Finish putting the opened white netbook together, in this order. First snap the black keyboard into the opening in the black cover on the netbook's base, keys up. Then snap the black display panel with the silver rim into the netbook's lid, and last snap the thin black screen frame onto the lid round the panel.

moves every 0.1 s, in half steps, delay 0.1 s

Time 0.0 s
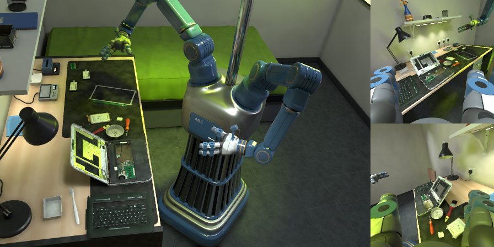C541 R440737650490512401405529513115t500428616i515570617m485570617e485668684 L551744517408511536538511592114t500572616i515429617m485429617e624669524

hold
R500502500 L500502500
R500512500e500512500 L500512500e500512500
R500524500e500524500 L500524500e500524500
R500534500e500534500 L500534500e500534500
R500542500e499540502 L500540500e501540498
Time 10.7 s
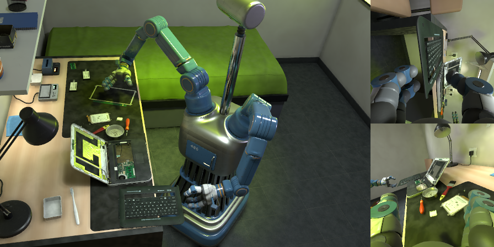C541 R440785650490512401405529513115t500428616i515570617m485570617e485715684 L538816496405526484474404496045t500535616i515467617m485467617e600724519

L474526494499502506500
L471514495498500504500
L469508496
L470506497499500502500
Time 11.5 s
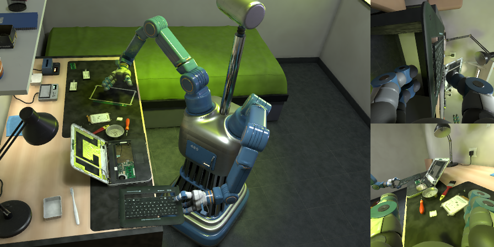C541 R440785650490512401405529513115t500428616i515570617m485570617e485715684 L528822495403521485479402497045t500535616i515467617m485467617e594736515

Lt500496500i500504500m500505500
hold
Lt500495500i500504500m500505500
Lt500496500i500504500m500505500
Lt500496500i500504500m500505500
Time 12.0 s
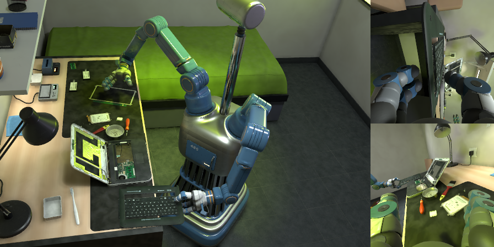C541 R440785650490512401405529513115t500428616i515570617m485570617e485715684 L528822494403521485479402497039t500532616i515469617m485470617e594736515

Lt500496500i500504500m500505500
Lt500496500i500504500m500505500
Lt500496500i500504500m500505500
Lt500495500i500504500m500505500
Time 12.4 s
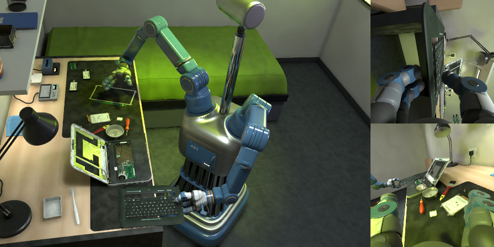C541 R440785650490512401405529513115t500428616i515570617m485570617e485715684 L528822494403521485479402497029t500527616i515474617m485476618e594736515

Lt500495500i500504500m500506500
Lt500495500i500505500m500506500
Lt500495500i500505500m500506499
Lt500495500i500505500m500506499
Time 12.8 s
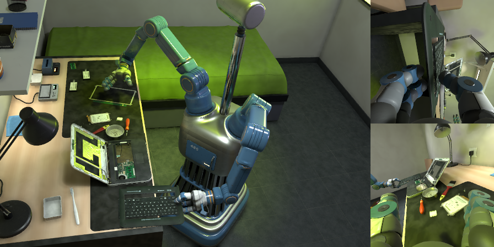C541 R440785650490512401405529513115t500428616i515570617m485570617e485715684 L528822494403521485479402497019t500522616i515478617m485481618e594736515

Lt500495500i500505500m500507502
Lt500495500i500505500m500506503
Lt500495500i500505500m500508501
Lt500495500i500507502
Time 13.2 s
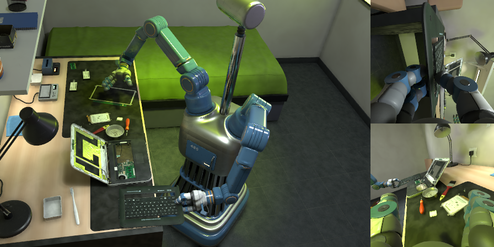C541 R440785650490512401405529513115t500428616i515570617m485570617e485715684 L528822494403521485479402497008t500516616i515483618m485486620e594736515

Li500507502
Lt500501500i500508501m500501500
hold
Lt500493497i500505497m500505498
